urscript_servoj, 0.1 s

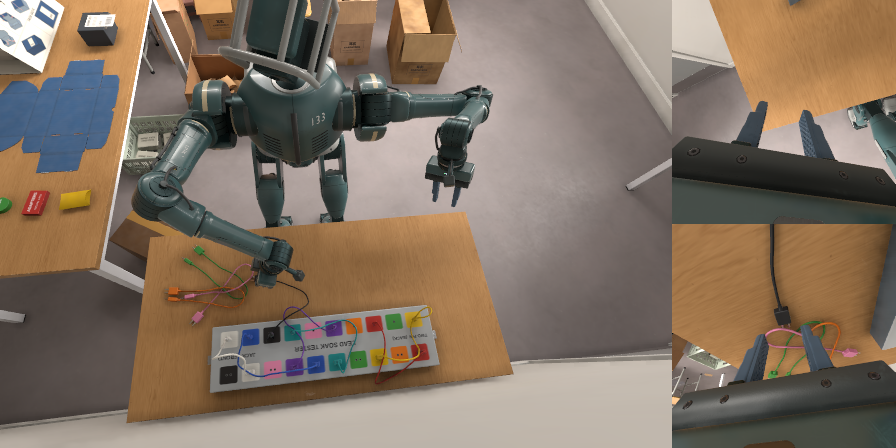R joints 108 16 -128 98 -78 79 -7, 428 -141 66, -6 -37 -93, 98 -18 1, 43. L joints 133 98 -101 136 -90 105 1, 315 397 256, 34 12 -93, -52 -80 -30, 42. Torso joints 308. Base. Camera 711 19 1045, -40 8 -91, 10 99 4
servoj([1.8929, 0.2748, -2.2255, 1.7068, -1.3528, 1.3774, -0.1212]) # right
rq_move(156) # right
servoj([2.3253, 1.7163, -1.7691, 2.3688, -1.5668, 1.8249, 0.0094]) # left
rq_move(159) # left
set_torso([0.308])
set_base([0.000, 0.000, 0.0000])

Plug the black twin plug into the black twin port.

servoj([1.8267, 0.2054, -2.2351, 1.6353, -1.3830, 1.4635, -0.1009]) # right
servoj([2.3266, 1.7142, -1.7677, 2.3670, -1.5646, 1.8267, 0.0097]) # left
set_torso([0.307])
